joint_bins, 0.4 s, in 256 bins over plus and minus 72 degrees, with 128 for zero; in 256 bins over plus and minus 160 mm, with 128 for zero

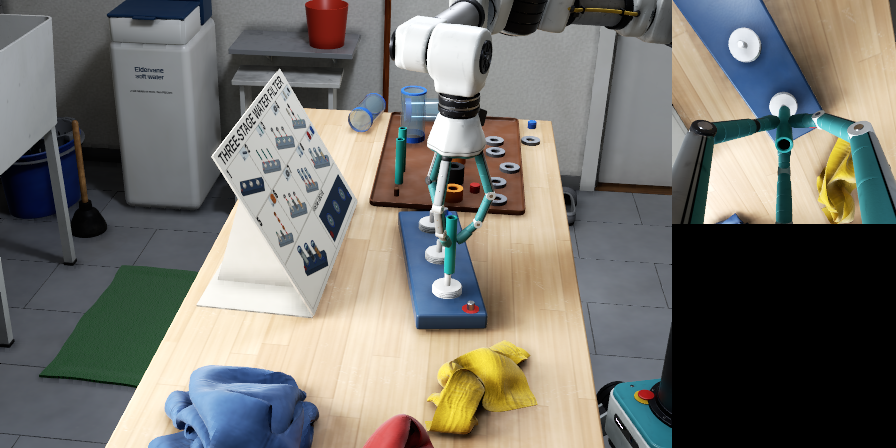R joints 106 -6 -98 47 -77 90 123, 613 178 948, 0 0 -100, -34 94 0, 12, tips 0 -12 199, 11 6 199, -11 7 199. Torso joints 280. Base. Camera 1021 1439 1642, -16 -88 -46, -98 18 0

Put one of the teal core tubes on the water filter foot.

126 128 127 129 127 126 128 0 128 128 128 128 128 128 128 128 128 128 128 128 128
